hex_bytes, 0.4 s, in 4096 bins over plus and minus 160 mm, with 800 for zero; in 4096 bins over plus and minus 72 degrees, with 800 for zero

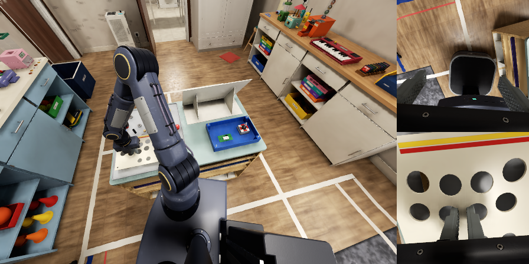R -353 682 316, -1 100 1, 97 0 23, 11. L -465 378 -148, 0 100 0, 12 0 99, 110. Base. Head -83 57. Camera 755, 0 83 55, 100 0 0

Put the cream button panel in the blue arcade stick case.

80FB456AE800800800FF47FC8017FE800800800000800800800800800
